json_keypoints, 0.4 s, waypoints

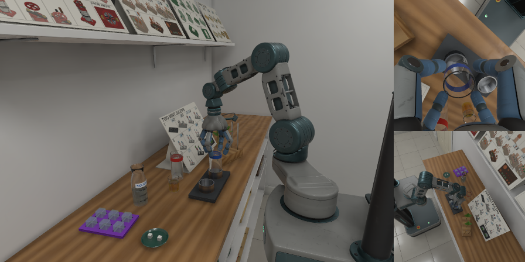R 421 -296 145, -6 8 -99, 18 98 7, 68, tips 0 -44 157, 44 0 157, 0 44 157, -44 0 157. Base. Camera 148 696 564, 32 -90 -31, -94 -33 -2
{"arm": {"points": [428.4, -305.7, 264.6, 412.8, -339.7, 142.3, 428.6, -253.0, 148.1], "thumb": [0.0, -43.8, 157.1], "index": [44.2, 0.0, 157.4], "middle": [0.0, 43.5, 157.4], "ring": [-44.0, 0.0, 157.5]}, "base": [0.0, 0.0, 0.000]}

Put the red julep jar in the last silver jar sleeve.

{"arm": {"points": [429.6, -306.0, 293.2, 413.8, -340.3, 170.8, 429.7, -252.5, 176.8], "thumb": [0.0, -43.9, 156.9], "index": [44.5, 0.0, 157.3], "middle": [0.0, 44.1, 156.9], "ring": [-44.1, 0.0, 157.4]}, "base": [0.3, 0.0, 0.001]}
